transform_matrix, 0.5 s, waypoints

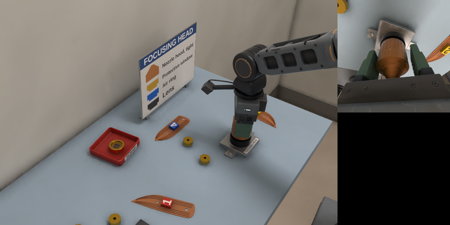R 425 -104 73, 2 0 -100, 43 -90 1, 61. Camera 171 650 753, 41 -65 -64, -84 -54 0
matrix: 0.903 0.428 0.015 0.425 0.429 -0.904 0.000 -0.104 0.014 0.007 -1.000 0.073; gripper: 0.061

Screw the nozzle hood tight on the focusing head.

matrix: -0.066 0.998 0.012 0.425 0.998 0.066 0.000 -0.104 0.000 0.012 -1.000 0.073
